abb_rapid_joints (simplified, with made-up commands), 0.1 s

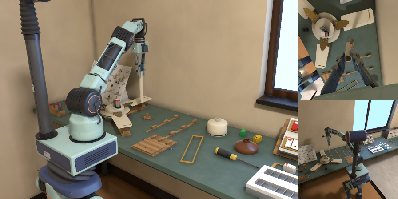R joints -10 49 35 46 -26 91 -56, 613 251 290, 1 0 -100, 100 0 1, 21. Torso joints 323. Base. Camera -609 -947 689, 70 65 -31, 67 -74 -3
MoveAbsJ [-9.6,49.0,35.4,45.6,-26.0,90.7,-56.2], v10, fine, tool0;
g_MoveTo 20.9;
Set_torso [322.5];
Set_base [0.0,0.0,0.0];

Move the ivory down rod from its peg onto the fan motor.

MoveAbsJ [-14.2,47.5,35.4,43.4,-25.5,94.1,-52.4], v400, fine, tool0;
g_MoveTo 13.2;
